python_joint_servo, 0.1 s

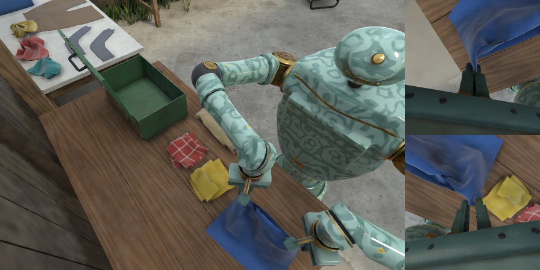R joints 117 16 -97 98 -108 103 3, 464 -22 192, 0 0 -100, 70 -71 0, 13. L joints 112 48 -92 117 136 -113 68, 444 197 178, -1 0 -100, -63 -78 0, 2. Torso joints 255. Base. Camera 729 122 863, -36 -47 -81, -78 62 -2
right.servo_j([2.048, 0.284, -1.689, 1.713, -1.877, 1.803, 0.058])
right.gripper.move(0.013)
left.servo_j([1.947, 0.841, -1.606, 2.051, 2.371, -1.966, 1.179])
left.gripper.move(0.002)
torso.move(0.255)
base.move(0.000, 0.000, 0.000)

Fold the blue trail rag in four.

right.servo_j([2.117, 0.292, -1.664, 1.704, -1.832, 1.863, 0.017])
right.gripper.move(0.007)
left.servo_j([2.036, 0.826, -1.598, 1.992, 2.494, -2.045, 1.124])
left.gripper.move(0.000)
